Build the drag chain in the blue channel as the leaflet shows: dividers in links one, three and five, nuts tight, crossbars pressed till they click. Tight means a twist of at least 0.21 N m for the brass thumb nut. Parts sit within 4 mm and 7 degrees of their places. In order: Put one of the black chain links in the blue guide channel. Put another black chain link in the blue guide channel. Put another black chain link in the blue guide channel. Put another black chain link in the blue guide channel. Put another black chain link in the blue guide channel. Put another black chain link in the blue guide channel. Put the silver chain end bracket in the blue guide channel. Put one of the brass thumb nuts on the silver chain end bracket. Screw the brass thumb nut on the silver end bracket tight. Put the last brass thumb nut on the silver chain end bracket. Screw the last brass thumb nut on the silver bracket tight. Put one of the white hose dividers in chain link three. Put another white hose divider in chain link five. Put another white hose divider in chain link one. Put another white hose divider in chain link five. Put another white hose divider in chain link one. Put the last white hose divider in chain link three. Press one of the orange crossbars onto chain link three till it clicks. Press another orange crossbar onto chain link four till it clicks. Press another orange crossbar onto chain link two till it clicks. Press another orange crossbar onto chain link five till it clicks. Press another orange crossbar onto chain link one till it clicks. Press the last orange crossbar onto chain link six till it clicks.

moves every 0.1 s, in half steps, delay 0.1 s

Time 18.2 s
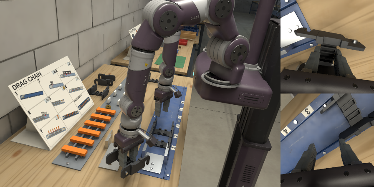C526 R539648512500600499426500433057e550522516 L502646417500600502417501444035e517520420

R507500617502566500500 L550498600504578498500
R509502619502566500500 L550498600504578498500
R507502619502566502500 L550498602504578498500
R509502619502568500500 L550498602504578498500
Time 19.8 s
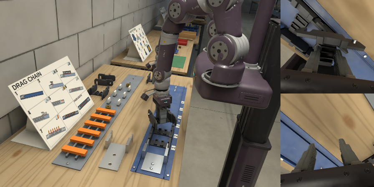C526 R539649594500600499438500578057e557526576 L536646486508600496476506597035e542521476

R505496541502524500500 L519498536500530498500
R503498540502524498500 L519498534500530498500
R502498548502530498500 L519498538500532498500
R502498576502544500500 L526498550500542498500
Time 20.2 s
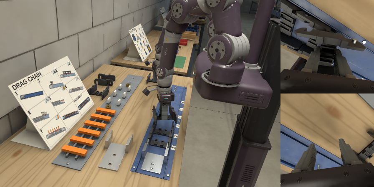C526 R540649603500600500454501589057e559528581 L540646494508599493499507600035e546522482

R502496600502558500500 L530500557500546498500
R503496613500564500500 L524500546500538500500
R503496611502564500500 L516500529502524500500
R502496596502558500500 L507498511502510498500
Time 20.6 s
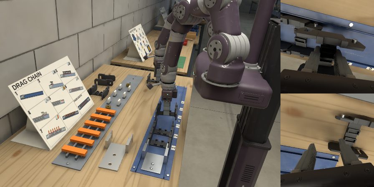C526 R540649626500600499497501600057e562536590 L544646504506599491525508596035e551523488

R502496580502550500500 L502498500
R502496556502534500500
R501496536504522500500
Re492488527
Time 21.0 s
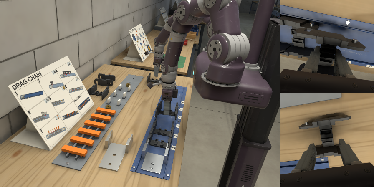C526 R540649640500600499524501597057e564543595 L544646504507599491527507596035e551523488

R500498502
hold
hold
hold
hold
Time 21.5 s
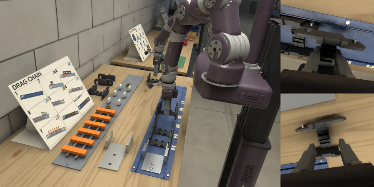C526 R540649640500600500525500597057e564543595 L545646504507599491526507596035e551523488

R500496496
L500498496
hold
hold
hold
